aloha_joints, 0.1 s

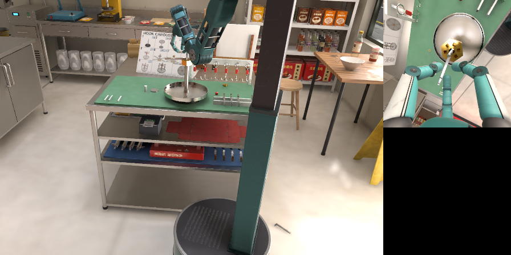R joints 41 23 107 -31 -86 -148, 398 -373 1102, 6 -22 -97, -13 97 -22, 22, tips 0 -19 152, 17 10 152, -17 10 151. Torso joints 835. Base. Camera -189 1199 1558, 27 -83 -49, -94 -33 4
[0.711, 0.407, 1.863, -0.541, -1.492, -2.592, 0.15, 0.000, -0.019, 0.152, 0.017, 0.010, 0.152, -0.017, 0.010, 0.151, 0.835, 0.000, 0.000, 0.000]

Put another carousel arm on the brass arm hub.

[0.801, 0.390, 1.909, -0.622, -1.633, -2.506, 0.09, 0.000, -0.014, 0.149, 0.010, 0.006, 0.149, -0.011, 0.006, 0.148, 0.835, 0.000, 0.000, 0.000]
